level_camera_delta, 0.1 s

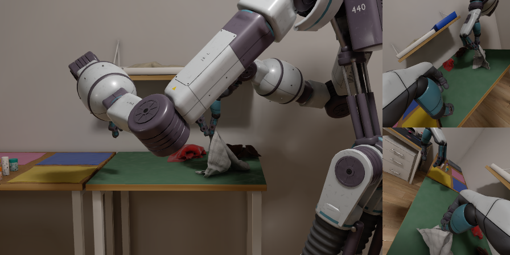R 55 282 1892, 1 100 6, -94 -1 35, 0, tips 20 49 155, 30 61 154, 6 63 156. L -234 256 1784, 6 98 17, -36 18 -92, 44, tips 21 -26 153, 30 -91 155, 6 -90 154. Base. Camera 1202, 0 14 99, 100 1 0

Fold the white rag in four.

R480484507497501500500t502513496i500495498m500495498 L500499500500500500499t500500500i500500500m500501500 B500500500
